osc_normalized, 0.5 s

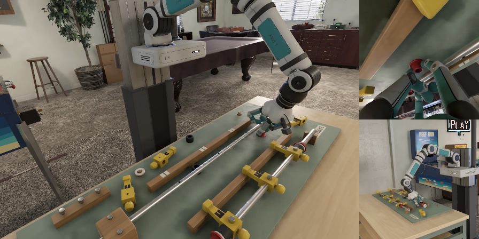R 583 68 39, -42 7 -91, -89 16 42, 39, tips 0 28 99, 18 -5 150, 16 22 108, -16 22 108, -18 -4 150. Base. Camera 865 -600 452, -67 58 -47, 67 74 -6

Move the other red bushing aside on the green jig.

[0.096, -0.013, 0.042, 0.000, 0.000, 0.000, 0.51, 0.000, 0.000, 0.000, 0.000, 0.000, 0.000, 0.000, 0.000, 0.000, 0.000, 0.000, 0.000, 0.000, 0.000, 0.000, 0.000, 0.000, 0.000]
